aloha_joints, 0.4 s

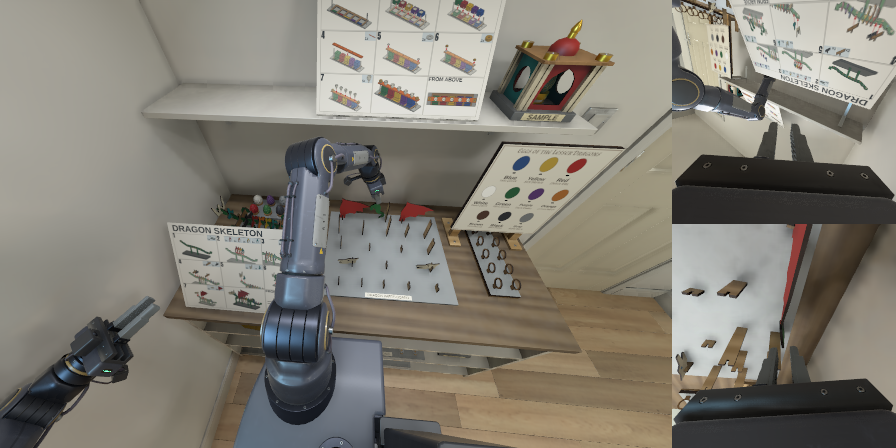R joints 91 39 -28 63 10 52 55, -144 -762 131, -31 -10 -94, 27 -96 1, 16. L joints -4 78 37 72 45 69 63, 398 -231 271, -56 -82 14, 82 -57 -8, 18. Torso joints 531. Base. Head -86 49. Camera -23 -80 761, 5 -65 -76, -100 -7 0
[-0.072, 1.365, 0.644, 1.252, 0.781, 1.204, 1.103, 0.17, 1.580, 0.674, -0.489, 1.097, 0.169, 0.901, 0.967, 0.15, 0.531, 0.000, 0.000, 0.000, -1.499, 0.864]

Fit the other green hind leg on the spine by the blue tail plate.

[-0.072, 1.365, 0.644, 1.252, 0.781, 1.203, 1.103, 0.17, 1.566, 0.696, -0.495, 1.125, 0.169, 0.848, 0.989, 0.15, 0.531, 0.000, 0.000, 0.000, -1.497, 0.863]
